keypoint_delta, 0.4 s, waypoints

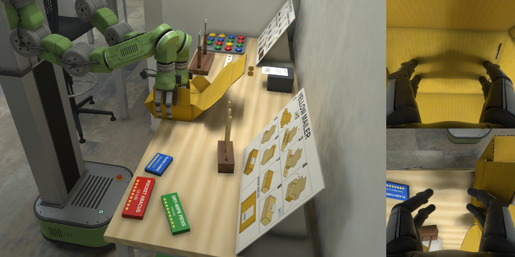R -82 628 1014, 1 100 0, 16 0 99, 66, tips 18 -41 147, 18 41 147, -18 41 147, -18 -41 147. L -40 717 1225, 0 100 0, 17 0 98, 125, tips 18 70 147, 18 -71 147, -18 -71 147, -18 70 147. Base. Camera 1583, 1 58 82, 100 -2 0

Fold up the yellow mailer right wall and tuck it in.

R495452457499499496500500505t500500500i500500500m500500500r500500500 L497518501497499486503499515t499488503i500511504m500501500r500498501 B500500500
